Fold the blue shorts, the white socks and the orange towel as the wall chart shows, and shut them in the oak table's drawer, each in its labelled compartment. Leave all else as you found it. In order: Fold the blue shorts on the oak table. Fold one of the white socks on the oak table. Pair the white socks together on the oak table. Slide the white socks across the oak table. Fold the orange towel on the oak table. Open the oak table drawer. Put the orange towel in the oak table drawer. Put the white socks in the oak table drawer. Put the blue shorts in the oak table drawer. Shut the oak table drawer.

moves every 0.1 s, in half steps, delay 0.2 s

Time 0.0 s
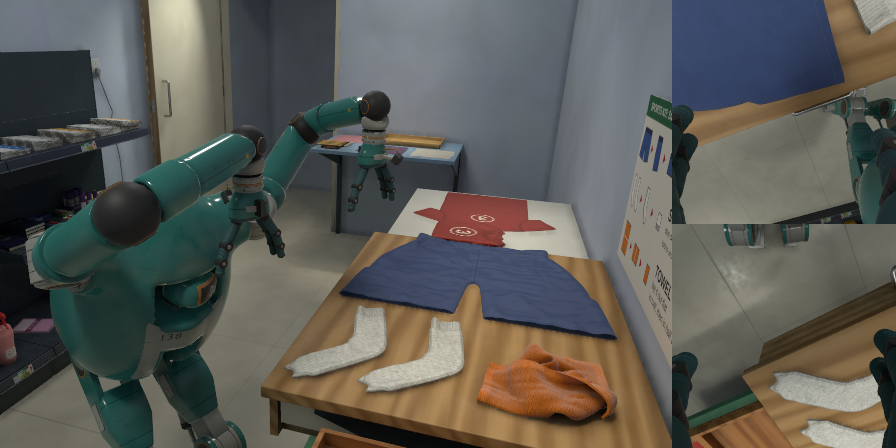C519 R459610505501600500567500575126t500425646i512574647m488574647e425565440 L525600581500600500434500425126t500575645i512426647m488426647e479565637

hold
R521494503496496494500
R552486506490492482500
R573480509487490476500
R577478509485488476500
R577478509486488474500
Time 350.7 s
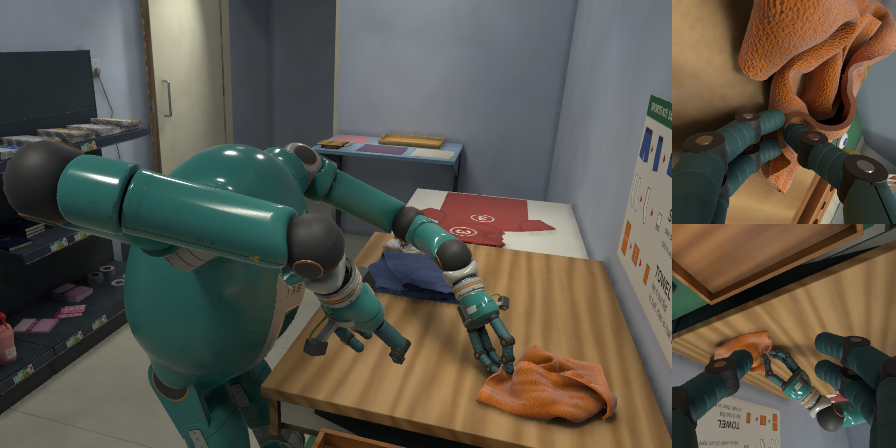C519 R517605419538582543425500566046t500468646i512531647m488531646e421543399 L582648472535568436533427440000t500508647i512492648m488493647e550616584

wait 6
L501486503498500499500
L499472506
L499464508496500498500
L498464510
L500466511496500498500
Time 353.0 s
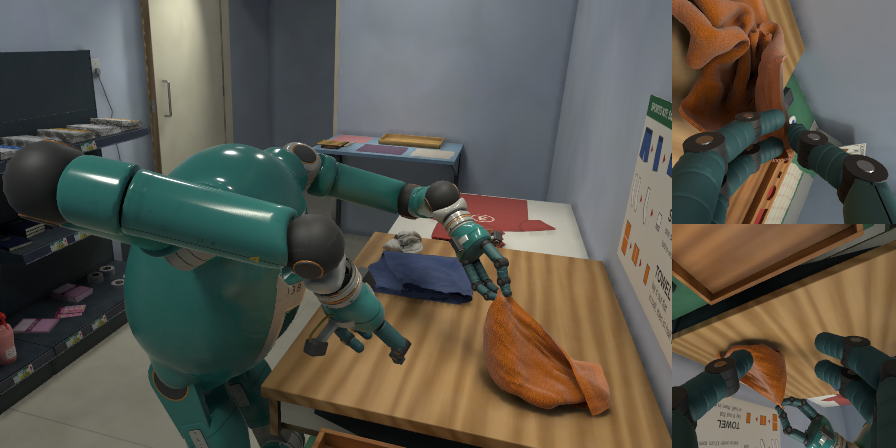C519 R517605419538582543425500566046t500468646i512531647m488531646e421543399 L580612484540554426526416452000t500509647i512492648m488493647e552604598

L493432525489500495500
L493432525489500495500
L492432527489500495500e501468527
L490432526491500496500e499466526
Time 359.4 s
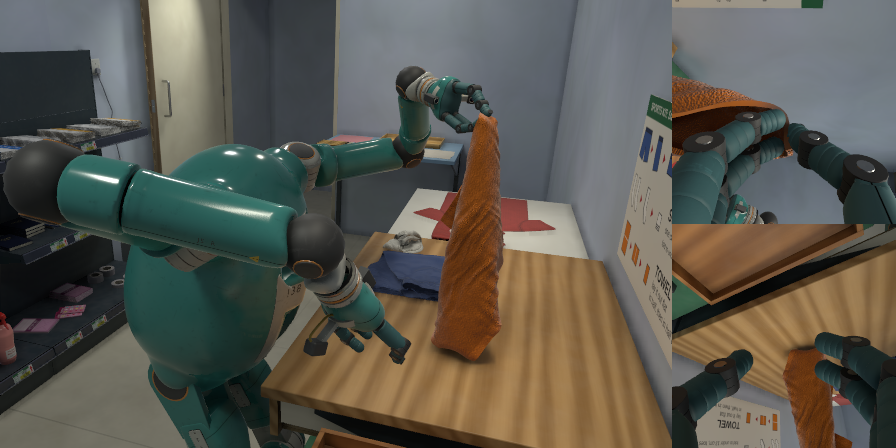C519 R517605419538582543425500566046t500468646i512531647m488531646e421543399 L570536510547517413509402485000t500509647i512493648m488493647e549575617

hold
hold
hold
hold
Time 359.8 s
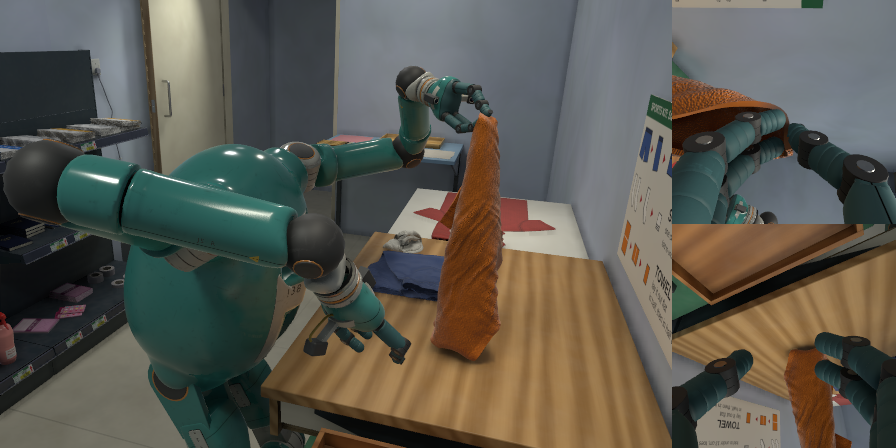C519 R517605419538582543425500566046t500468646i512531647m488531646e421543399 L570536510547517413509402485000t500509647i512493648m488493647e549575617

hold
hold
hold
hold
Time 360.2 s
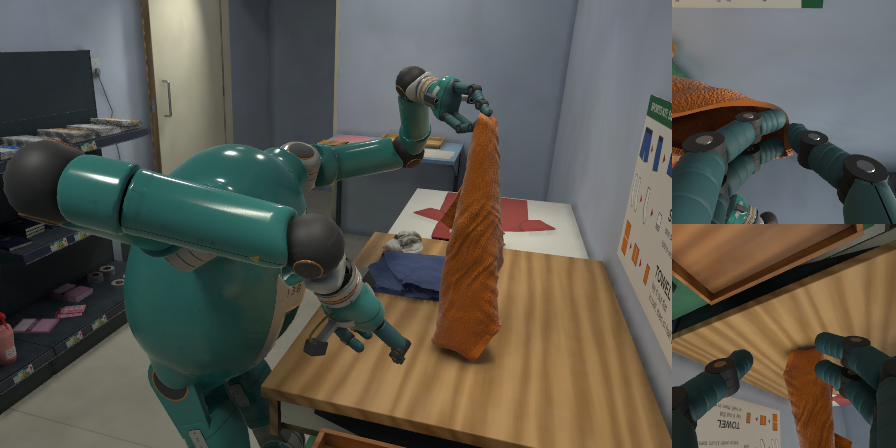C519 R517605419538582543425500566046t500468646i512531647m488531646e421543399 L570536510547517413509402485000t500509647i512493648m488493647e549575617

hold
hold
hold
hold
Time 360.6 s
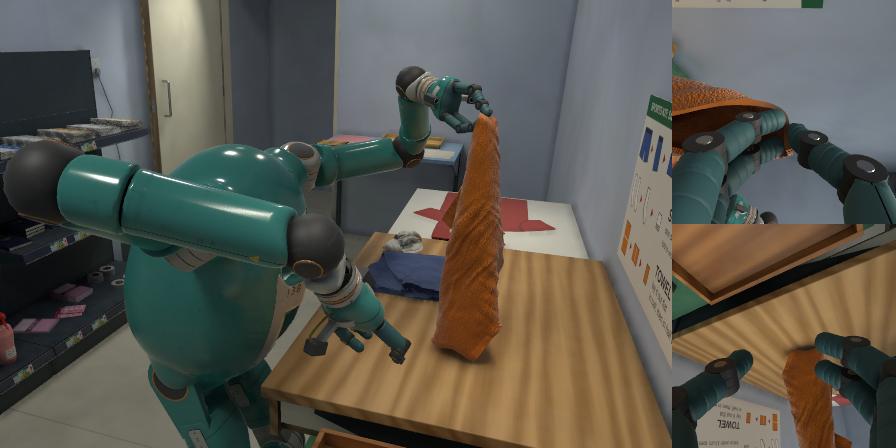C519 R517605419538582543425500566046t500468646i512531647m488531646e421543399 L570536510547517413509402485000t500509647i512493648m488493647e549575617

hold
hold
hold
hold
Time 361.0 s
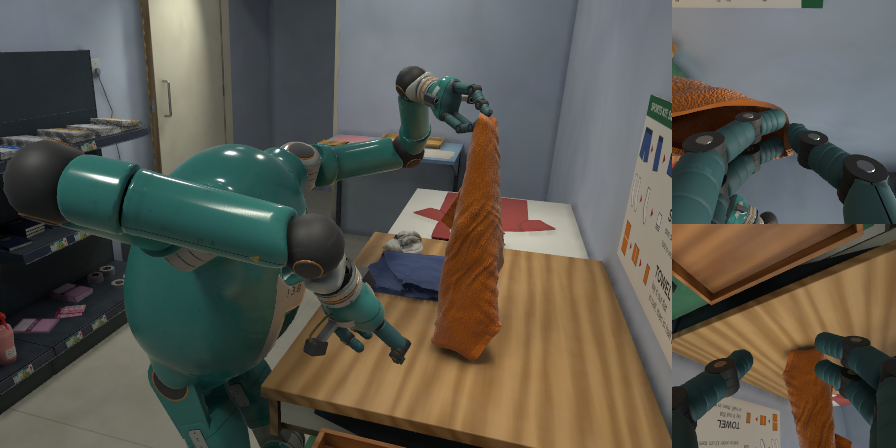C519 R517605419538582543425500566046t500468646i512531647m488531646e421543399 L570536510547517413509402485000t500509647i512493648m488493647e549575617

hold
hold
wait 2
L505488498500498500500
L508478497500494500500
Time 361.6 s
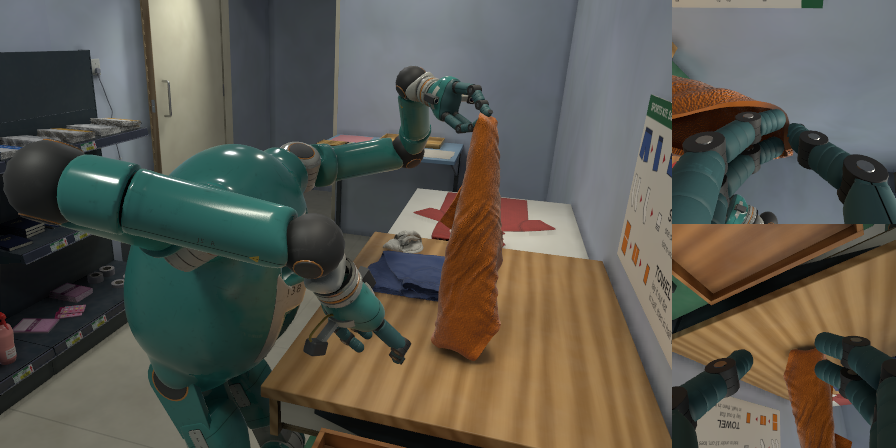C519 R517605419538582543425500566046t500468646i512531647m488531646e421543399 L570536510547517413509402485000t500509647i512493648m488493647e549575617

L509474495500492500500
L511474496500492500500
L512474499500492500500
L511476496498490499500
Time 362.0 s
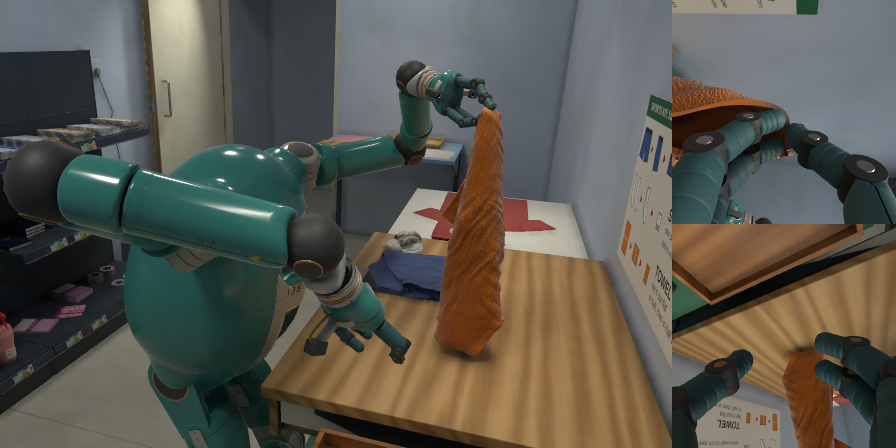C519 R517605419538582543425500566046t500468646i512531647m488531646e421543399 L572533510550518415509402485000t500509647i512493648m488493647e550572615

L516484494497486501500
L521494492494484504500
L526498492493482506500
L526500492493480506500
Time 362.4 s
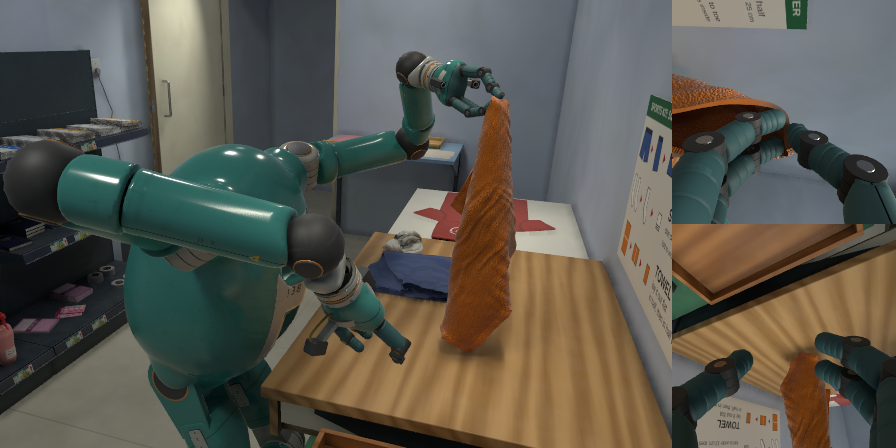C519 R517605419538582543425500566046t500468646i512531647m488531646e421543399 L574528509555517418510401486000t500509647i512493648m488493647e551568611

L526498492493480506500
L524500491493480506500
L524498491493482506500
L524498491493482506500
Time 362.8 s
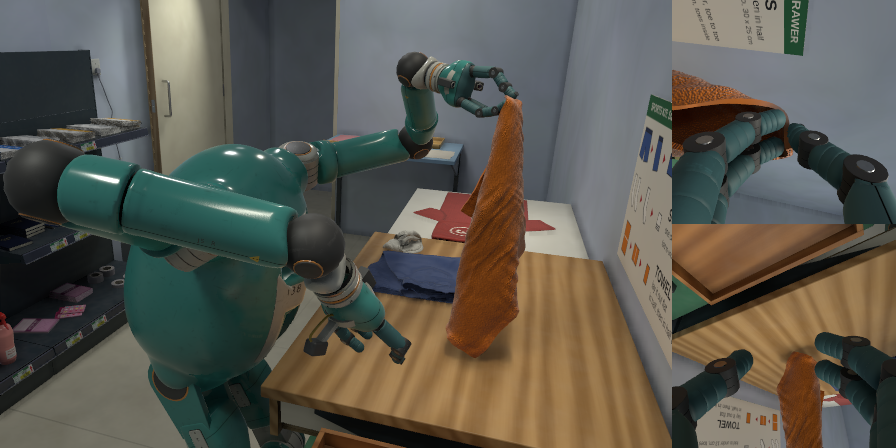C519 R517605419538582543425500566046t500468646i512531647m488531646e421543399 L580528507566516427516402493000t500509647i512493648m488493647e553566607

L526498490493480506500
L526498490493480506500
L526498492493480506500
L526498492493480506500
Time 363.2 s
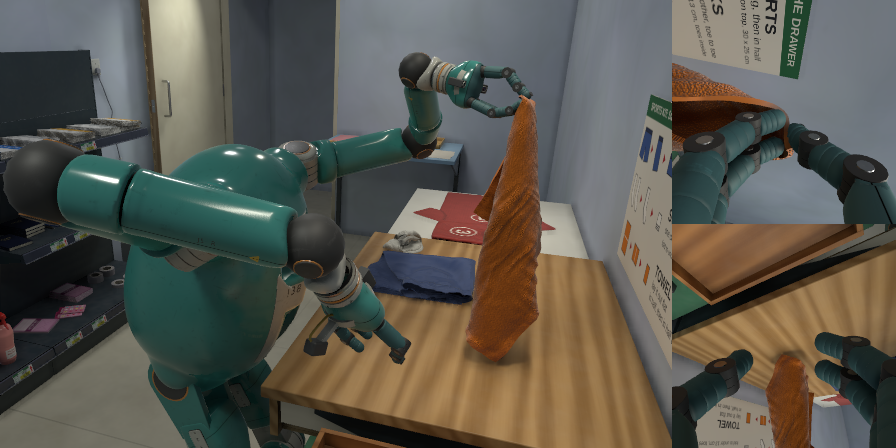C519 R517605419538582543425500566046t500468646i512531647m488531646e421543399 L585528506574516435520402499000t500509647i512493648m488493647e555565601

L524500491493482506500
L524498491493482506500
L526498492493480506500
L524498491493482506500
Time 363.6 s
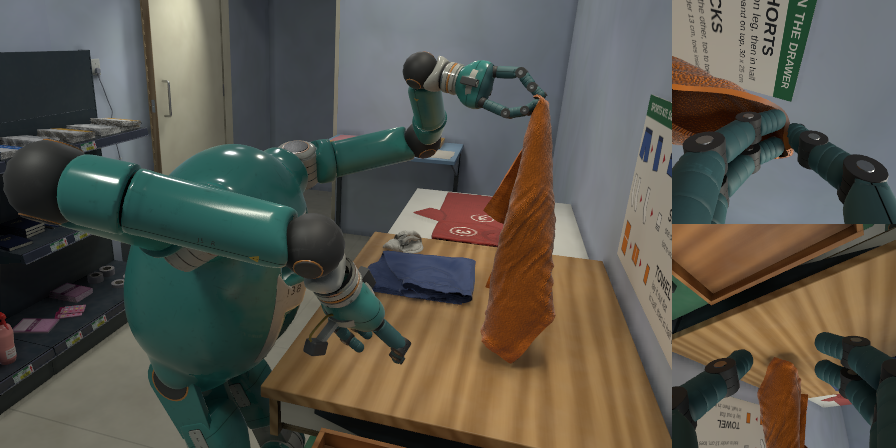C519 R517605419538582543425500566046t500468646i512531647m488531646e421543399 L591527504583516446525403508000t500509647i512493648m488493647e556563594

L514498493497488503500
hold
hold
hold
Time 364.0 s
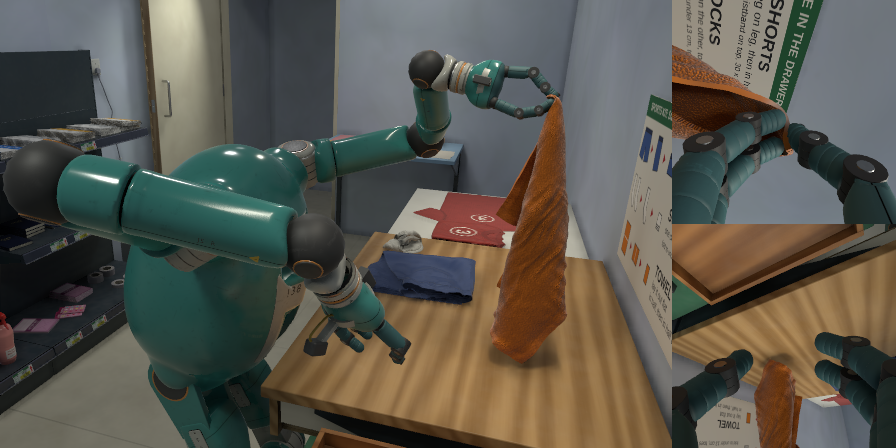C519 R517605419538582543425500566046t500468646i512531647m488531646e421543399 L596527502588518456527405515000t500509647i512493648m488493647e556561588

hold
hold
hold
hold
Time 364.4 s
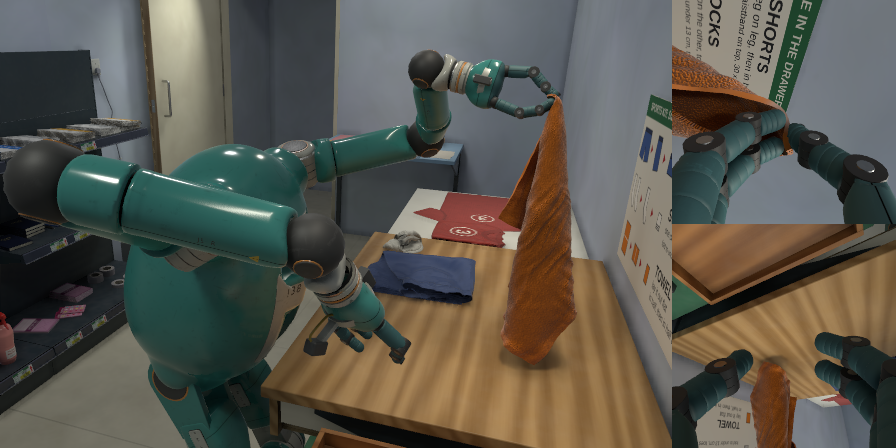C519 R517605419538582543425500566046t500468646i512531647m488531646e421543399 L596527502588518456526405515000t500509647i512493648m488493647e556561588

R501504498498500499500
R504508495494502499500
R507512494492502499500
R510516493490502498500
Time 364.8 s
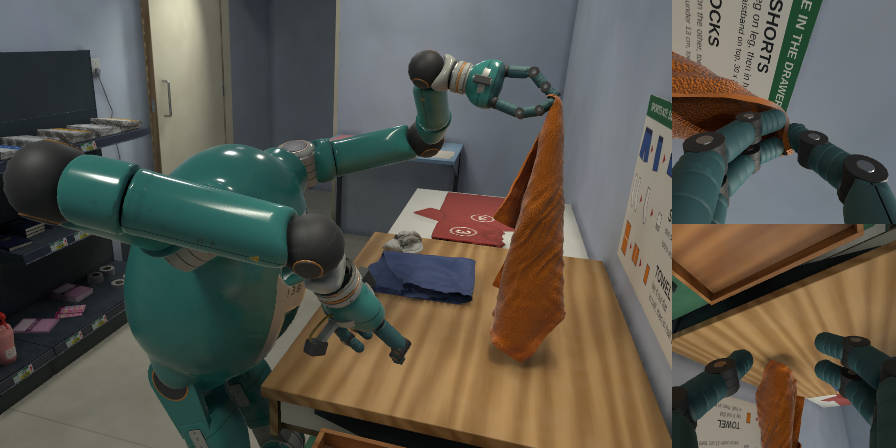C519 R517606419538582543425501566046t500468646i512531647m488531646e421543399 L596527502588518456526405515000t500509647i512493648m488493647e556561588

R513518491487502499500
R518520489485502495500e508516488
R521522488483502494500
R525520487482504492500
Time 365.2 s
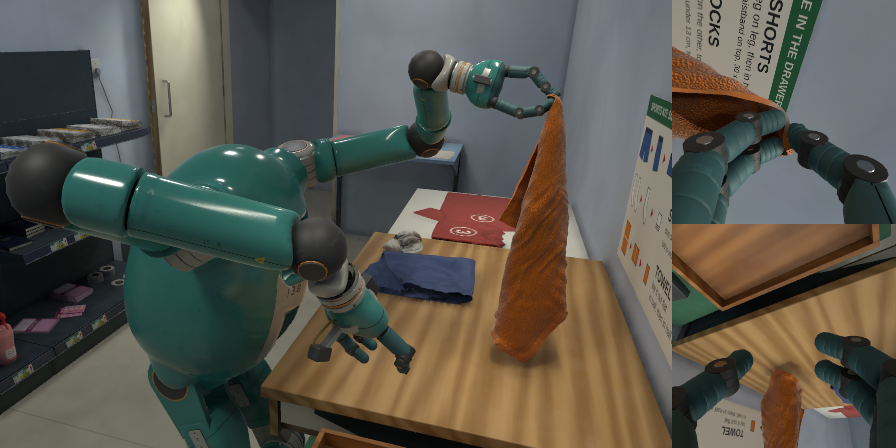C519 R519608417540584537426506567046t500468646i512531647m488531646e423544398 L596527502588518456526405515000t500509647i512493648m488493647e556561588

R527520488483506490500
R533516491482506487500
R536516494482506485500 L500500500
R540512498486506483500
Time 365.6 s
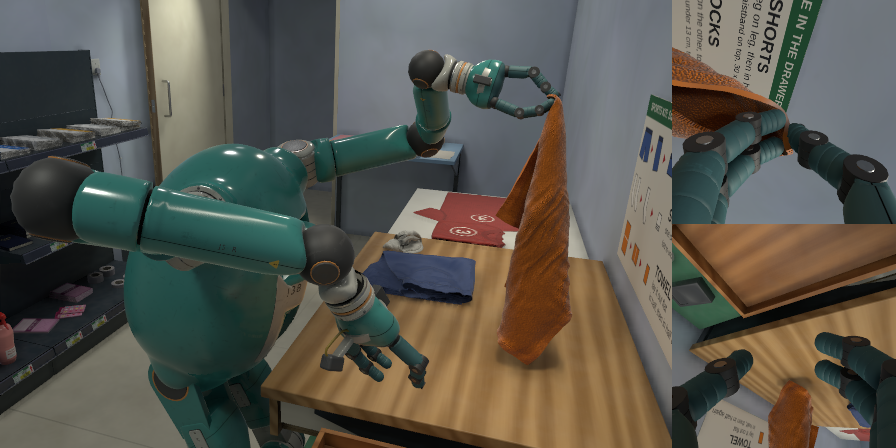C519 R524613414545586525428518567046t500468646i512531647m488531646e425547396 L596527502588518456526405515000t500509647i512493648m488493647e556561588

R542508504491508481500
R542506508494510480500
R544504513497512477500
R544502520503512475500
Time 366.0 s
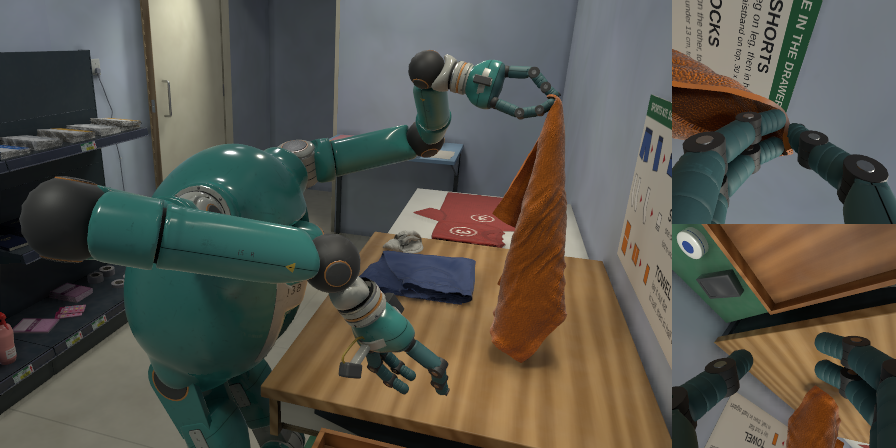C519 R532616413555582514434533568046t500468646i512531647m488531646e428552393 L596527502588518456526405515000t500509647i512493648m488493647e556561588

R543498526509512475500
R540492533513512475500
R539488540517510472500
R535484544521508472500e519538491
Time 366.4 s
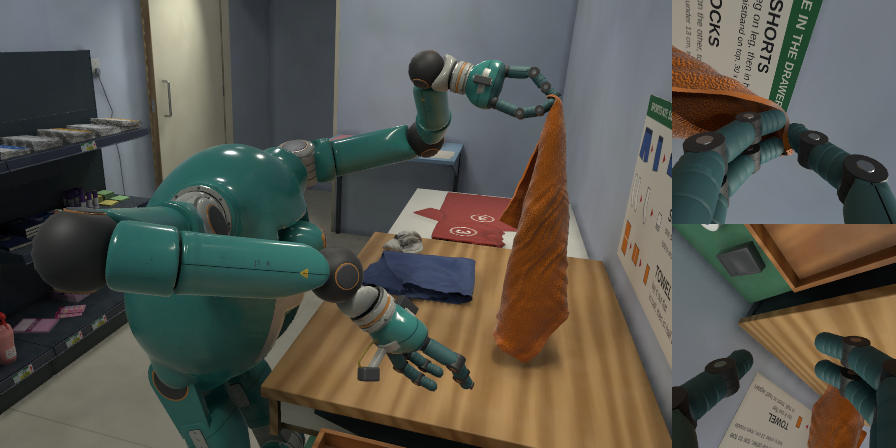C519 R543616417571570509448543574046t500468646i512531647m488531646e432560389 L596527502588518456526405515000t500509647i512493648m488493647e556561588

R532482550526506472500e518538490
R528476554528502473500e517536492
R521476556529500476500e514542493
R516472558530496476500e511542494
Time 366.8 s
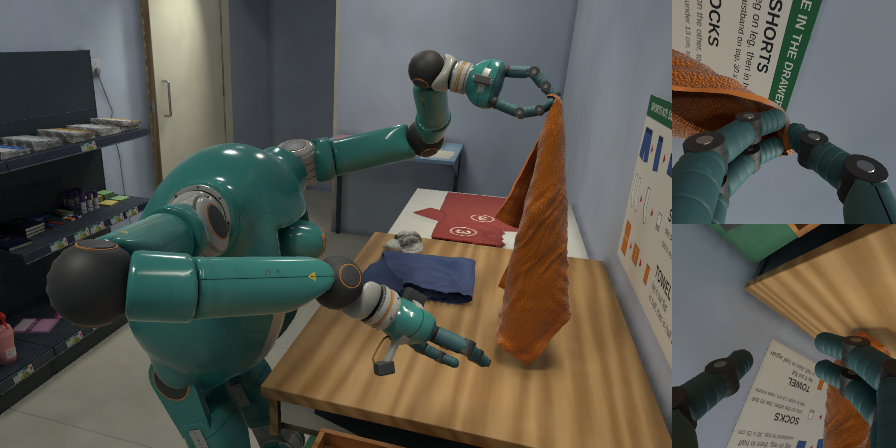C519 R551612427584552513462540583046t500468646i512531647m488531646e436569387 L596527502588517456526405515000t500509647i512493648m488493647e556560588

R511464558530494476500e511534496
R504470559529492480500e512536497 Le498498504
R500468557528492482500e512536499
R498468554527490484500e511534500
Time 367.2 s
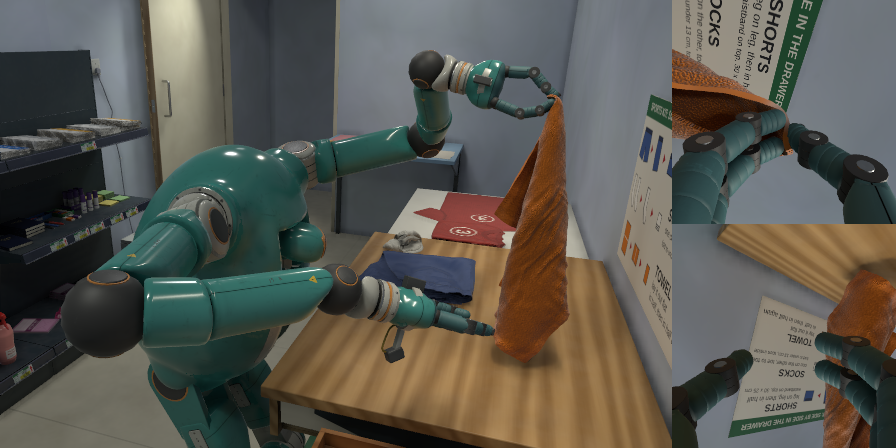C519 R555606440591533525466527590046t500468646i512531647m488531646e439577386 L596527502588518456527405515000t500509647i512493648m488493647e556561587

R495476550526490486500e511534500 L503508499499500502500
R493474545524490487500e510530502 L500498500
R490478542520488489500e506528501
R489480534517490492500e507524503
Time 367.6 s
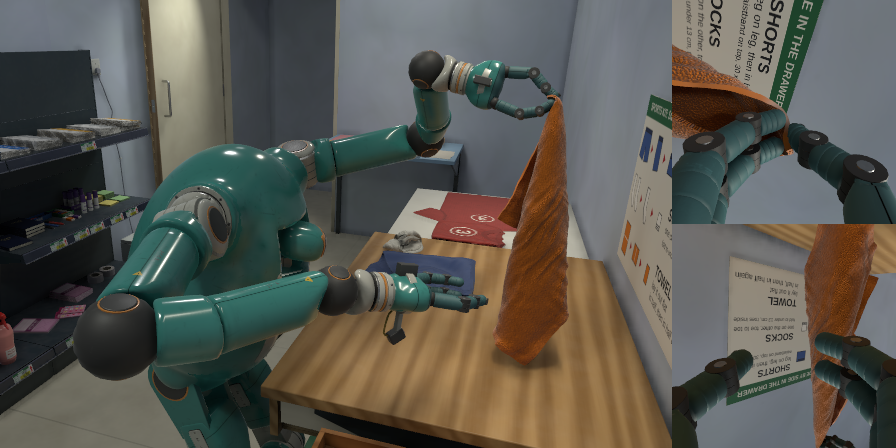C519 R554599452592515536462513592046t500468646i512531647m488531646e441584386 L596527502588518456527405515000t500509647i512493648m488493647e556561588

R490482531514490493500e505522502
R491486525513492495500e504516502
R492492518511494496500e502512501
R494492513506496496500e502508501
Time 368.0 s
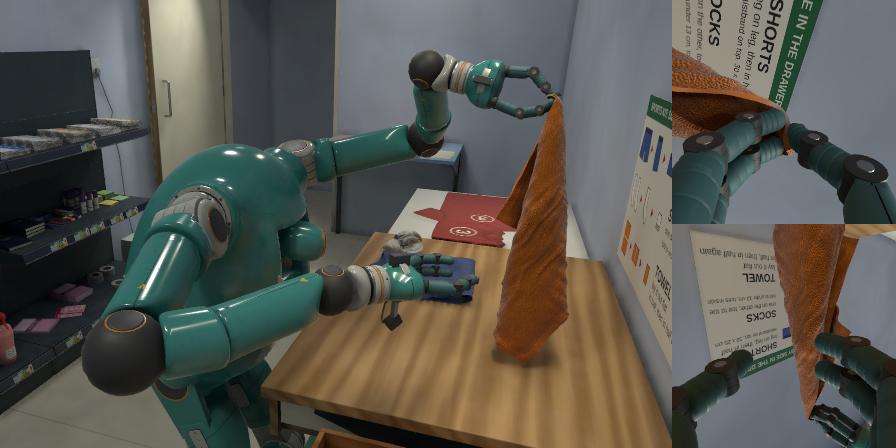C519 R552594460590504544456504589046t500468646i512531647m488531646e442589386 L596527502588517456527405516000t500509647i512493648m488493647e556561588

R497494507503498499500e502504501
Re500502500
hold
hold
